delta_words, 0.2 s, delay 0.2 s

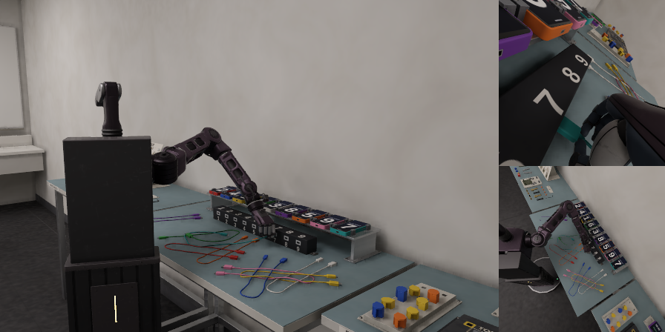R 74 543 1532, 4 100 3, 57 0 -83, 0, tips 14 31 89, 16 48 91, 6 37 57, -8 34 52, -18 33 46. Base. Camera 569, 0 17 99, 100 -1 0

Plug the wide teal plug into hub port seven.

R left 36 up 45 away 21 cw 12 tipleft 1 open 10t501492501i498507501m500499506r500500503l500500502 B500500500
